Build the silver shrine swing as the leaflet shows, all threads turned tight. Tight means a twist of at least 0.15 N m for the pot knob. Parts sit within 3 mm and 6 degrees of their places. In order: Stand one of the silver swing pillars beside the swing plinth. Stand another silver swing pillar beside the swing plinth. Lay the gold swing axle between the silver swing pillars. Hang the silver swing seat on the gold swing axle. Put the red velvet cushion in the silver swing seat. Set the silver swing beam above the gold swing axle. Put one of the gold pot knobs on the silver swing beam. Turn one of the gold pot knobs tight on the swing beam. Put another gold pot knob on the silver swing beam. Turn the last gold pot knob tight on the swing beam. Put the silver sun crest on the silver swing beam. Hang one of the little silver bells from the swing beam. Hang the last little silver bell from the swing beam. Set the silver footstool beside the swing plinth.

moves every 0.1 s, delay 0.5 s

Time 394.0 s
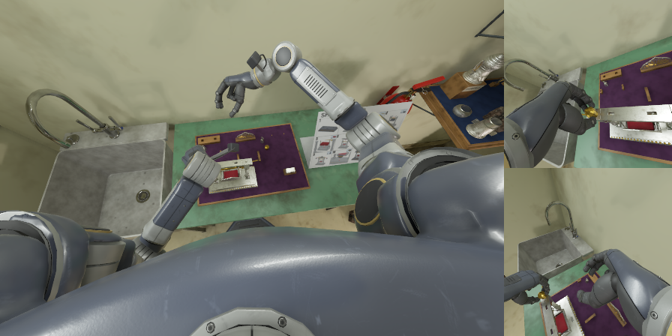C568 R479613349458577451424500565040t515519624i524574625m506575625r490540566l479539560e580596311 L459645311499600501544501410015t515469625i524438626m506439625r490460560l479461555e420626235 E491567

L500500499500542499500
L500500499500542500500
L500500499500543500500r500498499l500499499e471446534
L500500500500543500500
L499500501500542500500e493470535
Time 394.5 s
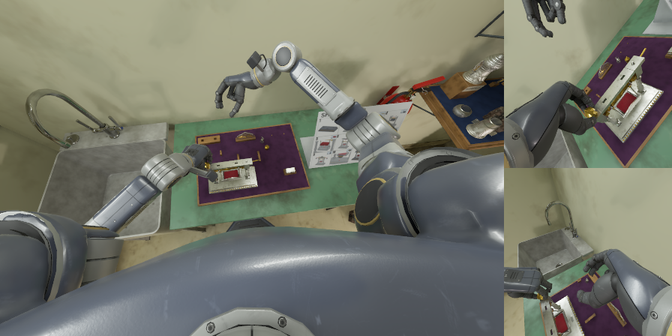C568 R479613349458577451424500565040t515519624i524574625m506575625r490540566l479539560e580596311 L459645311499600500464500407015t515468624i523438626m505440625r490459557l479459552e392606234 E491567

L500500500500542500500
L501499499500543500500
L501499499500543500500
L501500499500543500500
L501499498500543500500e517495541
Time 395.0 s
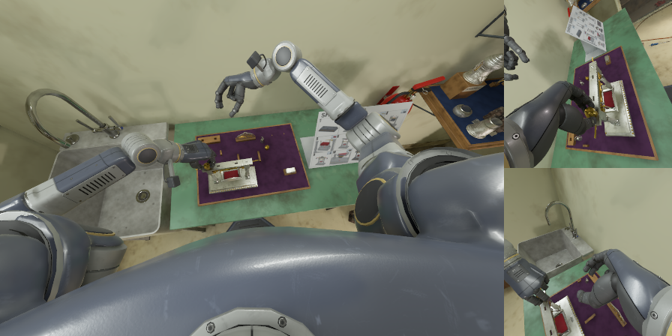C568 R479613349458577451424500565040t515519624i524574625m506575625r490540566l479539560e580596311 L459645310499600500407499462015t515468625i523438626m505440625r490457556l478458551e379581250 E491567

L500499498500543501500
L500499499501542501500t503468486i497520492m501513494e522491540
L501499499500542500500
L500499498500543500500e527488537
L500499498501543501500e527483535
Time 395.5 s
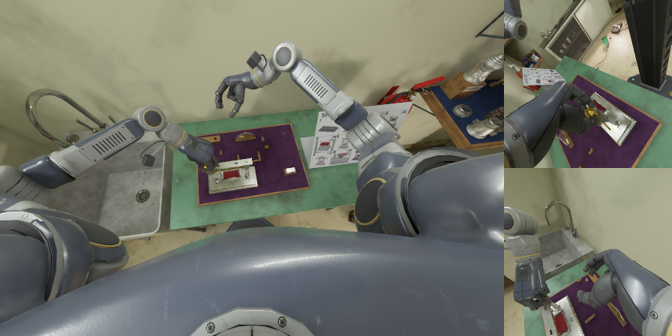C568 R479613349458577451424500565040t515519624i524574625m506575625r490540566l479539560e581596311 L459645310500600500409500542015t515468625i523438626m505440625r490457556l478458551e385580270 E491567

L500499499501538501500
L500499499500530500500t500468486e520493519
L499499498500519500500
L499499498500509501500t497468486m500510495
hold
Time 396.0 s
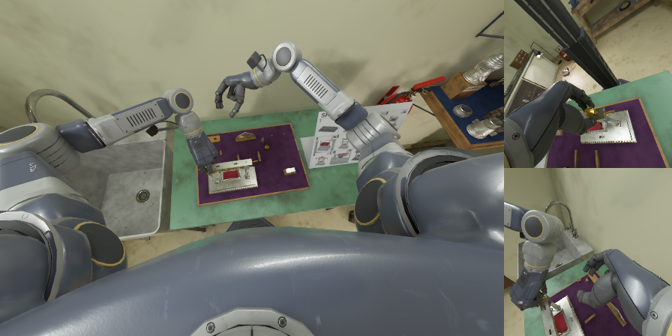C568 R479613348458577451424500565040t515519624i524574625m506575625r490540566l479539560e580596310 L459645310500600501469499595015t516469625i523438626m506440625r490457556l478458551e398574290 E491567

L499499499500500500500
Lt495468486
hold
hold
L500499498500504500500
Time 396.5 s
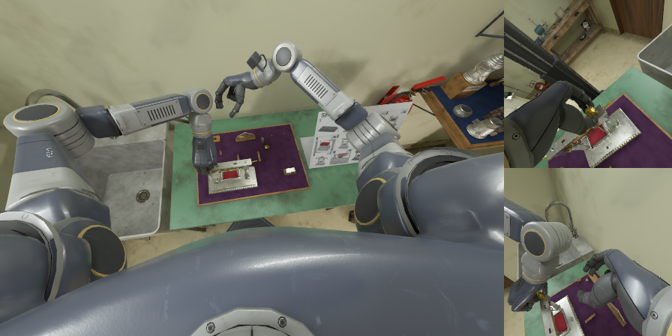C568 R479613348458577451424500565040t515519624i524574625m506575625r490540566l479539560e580596310 L459645310499600500500500600014t519469625i523437626m506441624r490457556l478458551e404572295 E491567

L500499498500508500500
L500499499500509500500t494468486
L499499499500509500500
hold
Lt493468486m499509496
hold
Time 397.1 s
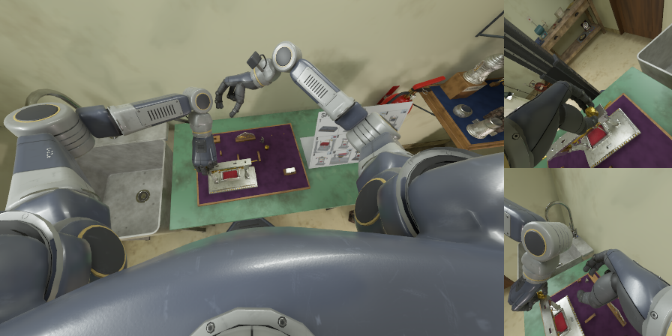C568 R479613348458577451424500565040t515519624i524574625m506575625r490540566l479539560e580596310 L459645310500600500503500600015t518469625i523437626m506441624r490457556l478458551e405572296 E491567

hold
hold
L500499498501504500500t493468486m501510495
L500499498501506500500e504495504
L500499499500506500500
